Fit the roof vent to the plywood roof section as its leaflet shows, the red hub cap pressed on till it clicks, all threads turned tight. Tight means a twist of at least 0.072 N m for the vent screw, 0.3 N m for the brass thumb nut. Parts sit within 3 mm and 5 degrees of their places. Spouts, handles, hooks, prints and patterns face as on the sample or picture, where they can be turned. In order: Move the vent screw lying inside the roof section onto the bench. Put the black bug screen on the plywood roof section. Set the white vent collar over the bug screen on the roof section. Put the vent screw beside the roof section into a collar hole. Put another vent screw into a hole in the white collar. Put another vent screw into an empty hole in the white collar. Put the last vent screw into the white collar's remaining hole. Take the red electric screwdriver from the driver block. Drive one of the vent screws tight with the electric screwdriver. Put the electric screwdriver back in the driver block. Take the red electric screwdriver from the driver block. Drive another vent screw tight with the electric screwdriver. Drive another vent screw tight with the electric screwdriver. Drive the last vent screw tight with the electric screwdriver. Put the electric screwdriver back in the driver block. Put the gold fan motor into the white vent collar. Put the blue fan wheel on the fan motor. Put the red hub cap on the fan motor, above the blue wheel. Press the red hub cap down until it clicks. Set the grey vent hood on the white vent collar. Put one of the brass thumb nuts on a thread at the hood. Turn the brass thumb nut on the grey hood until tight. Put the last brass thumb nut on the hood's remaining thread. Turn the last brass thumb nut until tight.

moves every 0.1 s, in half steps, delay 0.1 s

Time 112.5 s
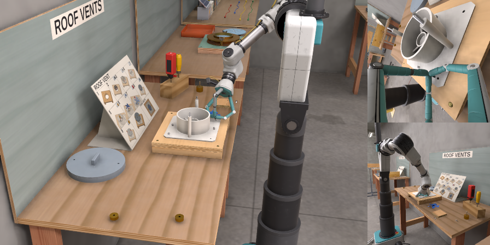C525 R531692664466562430526578557002t500492667i506504667m494503667e617580730

hold
R503502498
R502502493t500504498
R502504493i496498498m503497498
R502504493
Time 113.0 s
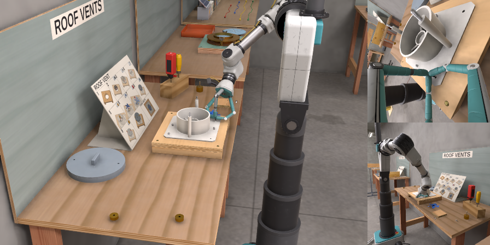C525 R532693665466562429524578557002t500492667i506504667m494503667e617580730

R504504495
R503502498i497497498
Rm504498498
R503500498i497498498
R504502499506500495500
